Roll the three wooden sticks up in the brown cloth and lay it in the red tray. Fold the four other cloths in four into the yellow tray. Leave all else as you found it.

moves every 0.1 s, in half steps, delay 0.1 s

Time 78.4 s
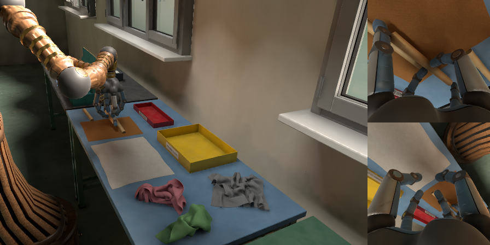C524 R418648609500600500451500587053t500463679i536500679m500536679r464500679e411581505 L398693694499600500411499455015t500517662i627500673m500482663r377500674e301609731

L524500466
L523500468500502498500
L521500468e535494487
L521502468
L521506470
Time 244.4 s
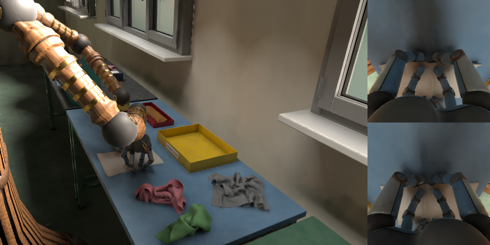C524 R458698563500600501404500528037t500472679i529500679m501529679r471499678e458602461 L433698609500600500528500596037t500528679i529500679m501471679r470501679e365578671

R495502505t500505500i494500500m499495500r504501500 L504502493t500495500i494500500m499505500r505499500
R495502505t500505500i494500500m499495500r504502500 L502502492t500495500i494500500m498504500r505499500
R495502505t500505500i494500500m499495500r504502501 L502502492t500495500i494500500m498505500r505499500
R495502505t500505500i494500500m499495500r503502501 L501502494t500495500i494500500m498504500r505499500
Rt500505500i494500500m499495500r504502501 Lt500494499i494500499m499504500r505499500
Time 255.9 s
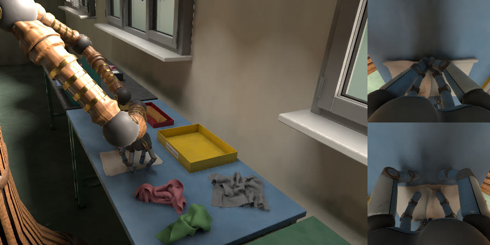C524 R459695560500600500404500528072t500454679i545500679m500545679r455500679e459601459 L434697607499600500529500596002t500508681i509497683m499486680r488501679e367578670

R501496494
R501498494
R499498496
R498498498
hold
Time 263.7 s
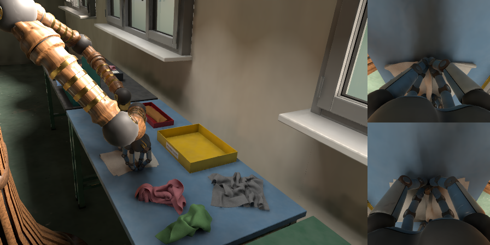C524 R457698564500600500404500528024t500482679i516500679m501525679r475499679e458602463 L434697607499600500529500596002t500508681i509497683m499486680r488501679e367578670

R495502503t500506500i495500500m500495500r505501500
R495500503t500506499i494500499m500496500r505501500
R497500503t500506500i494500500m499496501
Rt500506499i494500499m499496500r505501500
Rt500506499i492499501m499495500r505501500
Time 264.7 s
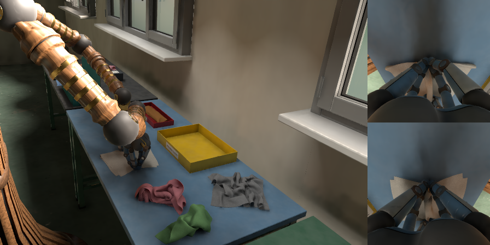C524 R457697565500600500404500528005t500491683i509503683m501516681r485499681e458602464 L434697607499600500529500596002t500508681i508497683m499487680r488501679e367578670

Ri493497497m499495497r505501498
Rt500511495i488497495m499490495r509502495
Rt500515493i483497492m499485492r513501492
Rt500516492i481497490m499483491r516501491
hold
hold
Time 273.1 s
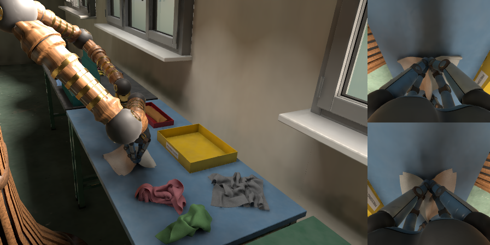C524 R457688564500600500404500528002t500493683i508504683m500515681r487498681e460599462 L434685607499600500529500596001t500508681i509497683m499487680r487501679e367572674

R498466498506500491500 L496464499504500493500
R497452495506500489500 L495450497506500489500
R495442495507500485500 L496438499507500485500
R497436495507500485500 L498432500508500483500
R500434498507500485500 L500432500510500484500
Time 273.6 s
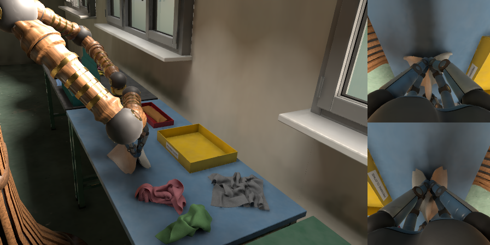C524 R457678564509599505404507529002t500493683i508504683m500515681r487498681e462597457 L434674608508600505529493596001t500508681i509497683m499487680r487501679e364567678

R504438501508500483500 L503434503509500486500
R508442502508500483500 L507438504509500486500
R514448503507500487500 L513446505507500487500
R521454507504500491500 L519454508506500491500
R532458513504500493500 L532458513506500493500
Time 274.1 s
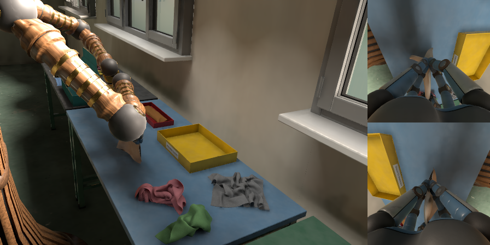C524 R459661565523596513406519530002t500493683i508504683m500515681r487498681e465592454 L436657609522597512527482595001t500508681i509497683m499487680r487501679e363560682

R543462517504500493500 L545462518504500493500
R555464522504500493500 L555466522504500493500
R560468523504500493500 L558468525504500493500
R562474524504500493500 L562474526504500493500
R562480526504500493500 L562480524504500493500
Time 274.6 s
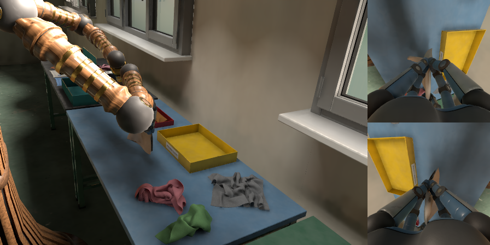C524 R473650570530594515408524530002t500493683i508503683m500515681r487498681e470587457 L449646615528594516525476594001t500508681i509497683m499487680r487501679e367554682

R560488525505500495500 L561488521503500495500e526486491
R557494522503500495500 L557494522503500495500e527488489
R555496520503500495500 L557498522503500495500
R555498520 L557500522
R557498522503500497500 L557498522501500496500
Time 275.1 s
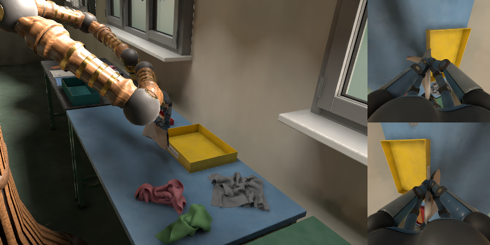C524 R489648577534593517409527531002t500493683i508503683m500515681r487498681e474582461 L465644621532593519524473593001t500508681i509497683m499487680r487501679e374551680

R557500522 L557498522501500494500
R559498523503500497500 L557500522
R558498525503500495500 L557500522501500496500
R559498523 L558498525503500497500e530496482
R557500522503498497500 L559500523503500495500e531498480
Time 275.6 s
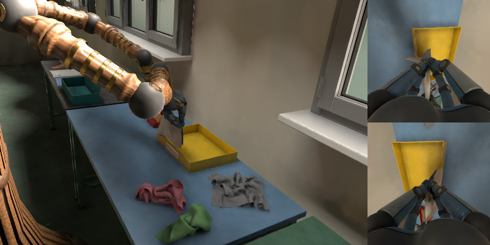C524 R508648584536591519410529531002t500493683i508503683m500515681r487498681e477579467 L484644628535592520523471593001t500508681i509497683m499487680r487501679e380551676

R559498523503498497500 L559500523e529500480
R559500523503500497500 L557500520501502496500e529504478
R557500522503500495500 L557500522e532502476
R557498522503500495500 L557500522501500496500
R557500522 L556500524503500495500
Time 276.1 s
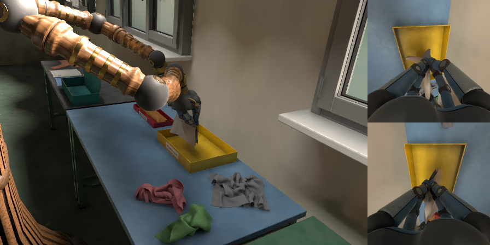C524 R525649591538590520410531531002t500493683i508503683m500515681r487498681e479575474 L501645635537591521523470592001t500508681i509497683m499487680r487501679e389550670

R554500524503500497500 L554502524503500495500
R554504524 L554504524
R554508524 L552506523
R552512523 L552512523e537508459
R552516523503500497500 L552518523501500496500e540512455
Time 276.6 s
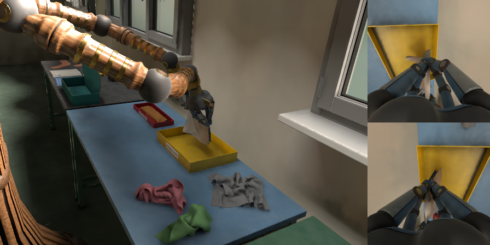C524 R541650599540589521411532532002t500493683i508503683m500515681r487498681e481572485 L518647642539590522523468592001t500508681i509497683m499487680r487501679e397551663

R552518523 L552520523
R550522523 L550522523
R544520522 L544522522
R537518518501500496500 L537520518503500497500
R526512514 L526514514
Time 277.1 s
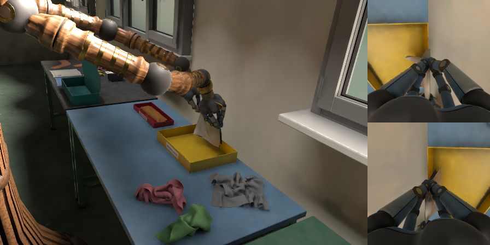C524 R556656605540589522411532532002t500493683i508503683m500515681r487498681e480571499 L533653649539589522522468592001t500508681i509497683m499487680r487501679e407555650

R516508510 L514510509
R507502504 L505502503
L498498500
hold
hold
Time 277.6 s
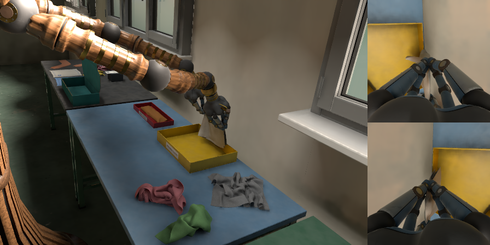C524 R561659608541588522411533532002t500493683i508503683m500515681r487498681e478570505 L538656652540589523522467592001t500508681i509497683m499487680r487501679e410557644

hold
hold
hold
L494496499
hold
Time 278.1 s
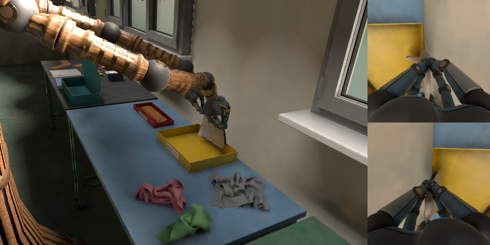C524 R561659608542588522411534532002t500493683i508503683m500515681r487498681e478570505 L538656652541588523522466592001t500508681i509497683m499487680r487501679e410557645

hold
hold
hold
hold
hold
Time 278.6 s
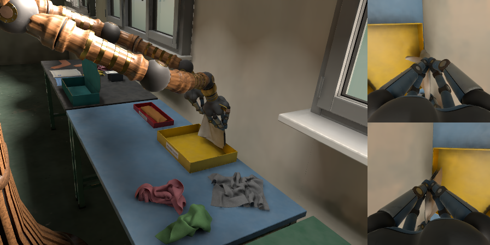C524 R561659608542588522411534532002t500493683i508503683m500515681r487498681e478570505 L538656652541588523522466592001t500508681i509497683m499487680r487501679e410557645

hold
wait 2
R500506500503500497500 L498506500501500496500
R503514503506500491500 L502514502504500491500
R503522503507500485500 L503524505507500487500
R502528502508500483500e487520503 L501530504510500484500
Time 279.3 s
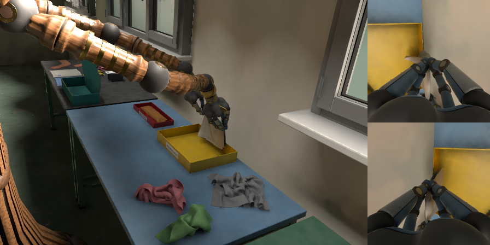C524 R562661608544586524412536533002t500493683i508503683m500515681r487498681e478572505 L539657652543587524521464591001t500508681i509497683m499487680r487501679e410559645

R498534500509500486500 L498534502510500484500
R496532499509500486500 L494534499507500485500e497526485
R491532496507500487500 L489534494505500487500
R485526493504500491500 L487526493504500491500
R480516490 L480516490
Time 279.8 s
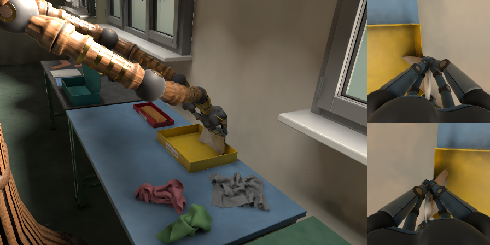C524 R563670609555578530418544536002t500493683i508503683m500515681r487498681e474579502 L539667653554578530515456588001t500508681i509497683m499487680r487501679e407565645

R474506486 L472506486
R469500483500500502500 L467502483
R463500480 L463500482500500502500
R465502482497500503500 L465502482497500503500
R471504484497500505500 L466504485497500505500
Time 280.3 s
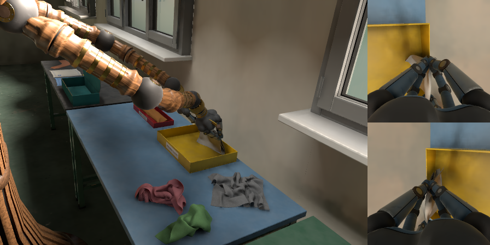C524 R556672605556577530418545536002t500493683i508503683m500515681r487498681e473584494 L532670649555578531515455588001t500508681i509497683m499487680r487501679e401568650

R472506486497500505500 L468510485497500505500
R472510486497500505500 L469512483497500505500e500500502
R472510488497500505500 L469512483497500505500
R475512484497500505500 L470510487499500506500
R474514486499500506500 L472514486496500507500
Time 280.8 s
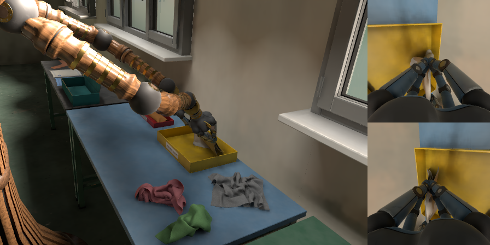C524 R548675601552581528416542535002t500493683i508503683m500515681r487498681e472586489 L524673644552581528517458589001t500508681i509497683m499487680r487501679e398568654

R476514487499500506500e500500502 L474516486497500505500
R478514489497500505500 L474518486497500505500
R480516490497500505500 L474522486497500505500
R478522487497500505500 L474524488497500505500
R480522488497500505500 L476524489497500505500
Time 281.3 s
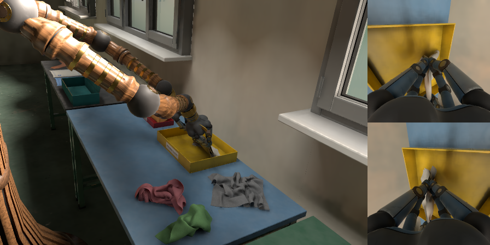C524 R542680598548584526414539534002t500493683i508504683m500515681r487498681e471587487 L517678641547584526519461590001t500508681i509497683m499487680r487501679e396570654

R480520490497500505500 L478524489497500505500
R482520490497500505500 L478524489499500506500
R482522490497500505500 L480526490496500507500
R483520492496500507500 L482526490496500507500
R485520493496500507500 L481526492496500507500
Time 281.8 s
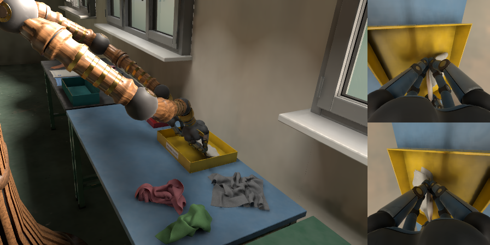C524 R537687595544587523412535533002t500493683i508504683m500515681r487498681e470590486 L511686638542587523521465591001t500508681i509497683m499487680r487501679e395573653

R485520493494500507500 L481526492496500507500
R485518493494500507500 L483522492496500507500
R489514496497500505500 L487520493497500505500
R493512496499500506500 L489516494497500505500
R495508497 L493510496
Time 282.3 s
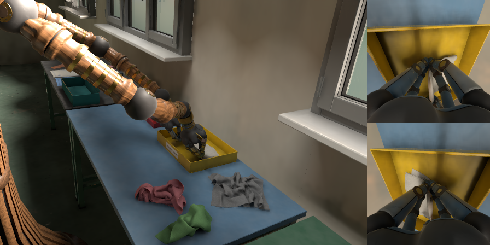C524 R534693593538590520410530531002t500493683i508504683m500515681r487498681e469590489 L507693636537591520523470593001t500508681i509497683m499487680r487501679e395576650

L496502499
R497500497 L496500499
hold
hold
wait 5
R498496500498500502500t500511495i485496493m500487493r511502493 L498496502500500502500t500492494i485503492m501512493r510499494
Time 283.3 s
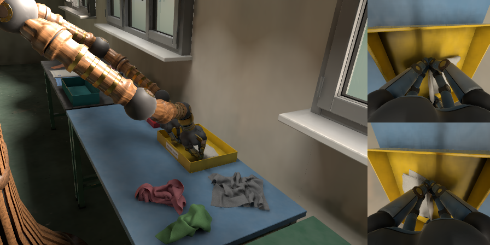C524 R533694593536591520410529531002t500493683i508504683m500515681r487498681e469591489 L506695635535592520524471593001t500508681i509497683m499487680r487501679e395577650

Rt500495499i502496498m500501496r497502496 Lt500507498i502503498m501498497r496499498
R497496497498500502500t500479499i519497498m500521501r484502498 L498496500498500502500t500521499i518503497m501482499r479499501
Rt500471496i523497495m500519498r482502498 L498496500t500524500i523502496m501476501r475498502e512494492
R498494498499500504500i526499498m500520500r477501501 L498494500500500502500t500518500i526501498m501478501r480499501e512492492
R498494498i518499499m500510499r486500501 L496494499499500504500t500512499m500488500
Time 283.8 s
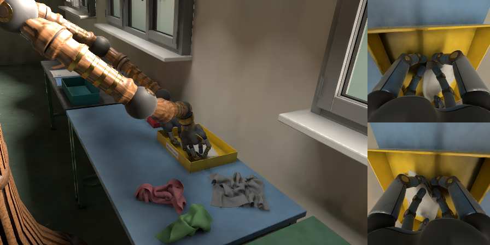C524 R533694592535592518409528531042t500469680i524500679m500531679r473500678e469590490 L506695636534592519524472593040t500530680i524500679m500469679r468500680e396576650

R497494497500500502500m500505500 L496494499497500503500t500506499i510500500m500496499
R497494497498500502500i504500500 L498492502m500499500
R497492497497500503500 L496492501499500504500
R495492497 L496494501
R495492495500500502500 L498492502500500502500
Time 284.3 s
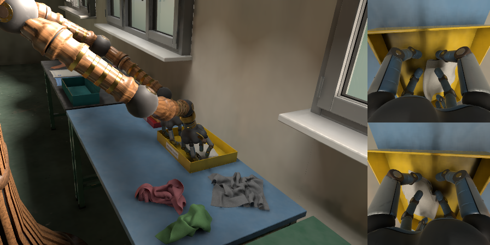C524 R533692592532593517408526531056t500462679i538500679m500538679r462500679e470589490 L505693636531594517525474593056t500538679i538500679m500462679r462500679e397575650

R497490495500500502500 L496490501498500502500
R497480495 L494482499
R493472494 L494472499
R490462492e512484490 L492460498
R488452489 L488452497
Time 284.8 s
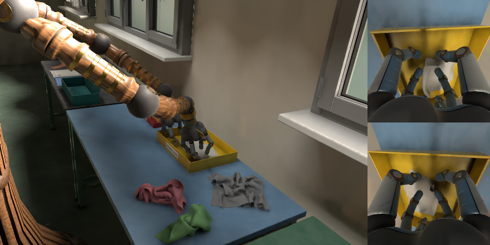C524 R532688590531594517408525531056t500462679i538500679m500538679r462500679e471588488 L505689636530594517525475594056t500538679i538500679m500462679r462500679e396573652

R489450485 L487450495
R486452487 L487452495
R487454485 L485454493500500502500
R488454481 L485454493e501474515
R486454479 L486454489e501474515
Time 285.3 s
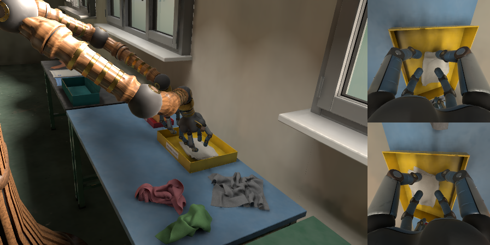C524 R529674587531594517408525531056t500462679i538500679m500538679r462500679e474584479 L501675635530594517525475594056t500538679i538500679m500462679r462500679e393566660

R487454477 L484456486e499478512
R485456474 L483456486
R484458472 L481456486
R485464474 L483462484
R487468477 L485470485
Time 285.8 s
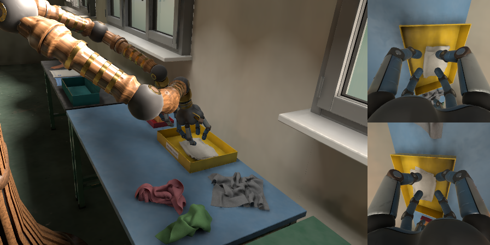C524 R525662580531593517408525531056t500462679i538500679m500538679r462500679e475581469 L497663631530594517525475594056t500538679i538500679m500462679r462500679e391559665

R490476481 L488476489
R493484486498500502500 L489484494
L493492494
hold
L498498500
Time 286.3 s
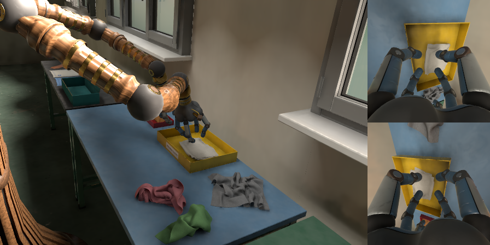C524 R523658576531594516408525530056t500462679i538500679m500538679r462500679e476580464 L495659628529594517525476594056t500538679i538500679m500462679r462500679e389557667

hold
hold
B501495500
B502487500
B502478500
B503469500
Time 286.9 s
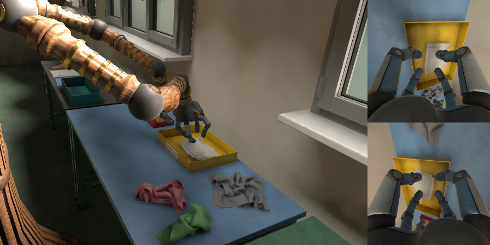C524 R525658575531594516408525530056t500462679i538500679m500538679r462500679e477580462 L496659627530594516525476594056t500538679i538500679m500462679r462500679e391557665

B505460500
B506454500
B506449500
B507445500
B507442500
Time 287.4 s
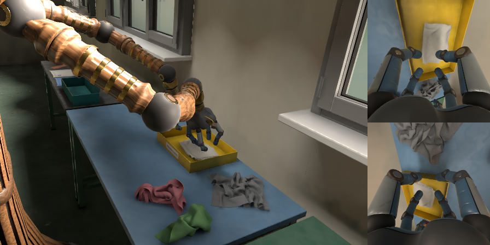C524 R538658555531594516408525530056t500462679i538500679m500538679r462500679e491580443 L510659608529594516525476594056t500538679i538500679m500462679r462500679e405557646

B507440500
B507439499
B507441499
B507444500
B506448500
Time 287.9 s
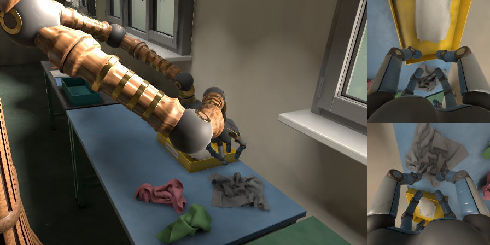C524 R558658527530594516408525530056t500462679i538500679m500538679r462500679e510580416 L530659580529594517525476594056t500538679i538500679m500462679r462500679e424557619

B506453500
B505460500
B504467500
B503476500
B502485500
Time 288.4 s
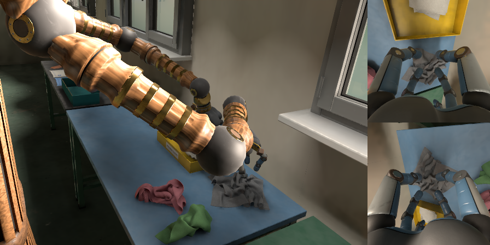C524 R573658507530594516408524530056t500462679i538500679m500538679r462500679e525580396 L544659560529594517525476594056t500538679i538500679m500462679r462500679e438557599

B501493499
hold
hold
hold
hold
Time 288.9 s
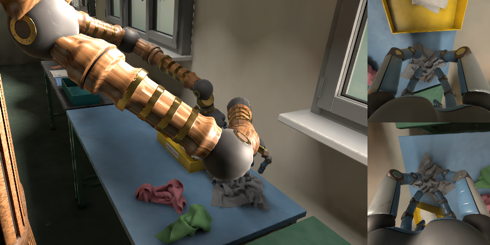C524 R575658504531594516408525530056t500462679i538500679m500538679r462500679e527580392 L547659557529594516525476594056t500538679i538500679m500462679r462500679e441557595

hold
R498498498
hold
hold
R481504502497500503500 L500504500497500503500t500498500i498500500m500502500r503500500
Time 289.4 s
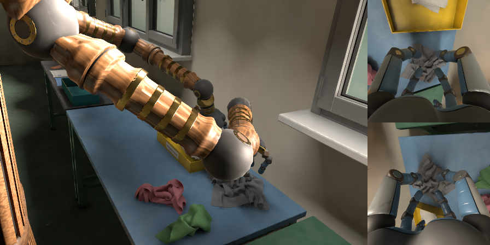C524 R575658504530594516408525531056t500462679i538500679m500538679r462500679e527580392 L547659556529594516526476594056t500538679i538500679m500462679r462500679e441557595

R462510504496498507500 L504510499496500507500t500499500i498500499m500503499r503500499
R447520507494496509500 L506516499494500509500t500496498i493500497m500507497r507500497
R439526507493496513500 L508522500494500511500t500499500i499500500m500501500r501500500
R439532507491496514500 L510528500493500513500t500498499i497500499m500503499r504500499
R443534506491496514500 L509534498491500514500t500496499i494500498m500506498r507500498
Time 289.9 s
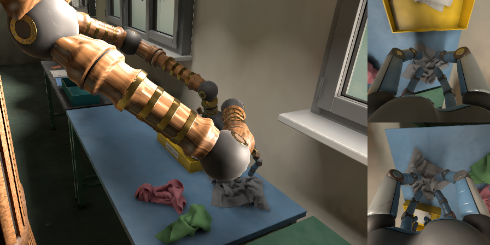C524 R564663505523596513406519527056t500462679i538500679m500538679r462500679e526582394 L548663556522597512527482595048t500535678i533500677m500467677r467500677e445559592

R450538506491496514500 L506538499491498514500t500500501i500500501m500500501r499500501
R456540505493496515500 L506538501493498513500t500501501i501500501m500499501r499500501
R460542504493496515500 L504540501493500513500t500498499i497500499m500503499r503500499
R465546503491498514500 L504542501493500513500t500500501i501500500m500499500r499500500
R469548504494498511500 L502546500494500509500t500497499i497500499m500504499r503500499e529524449
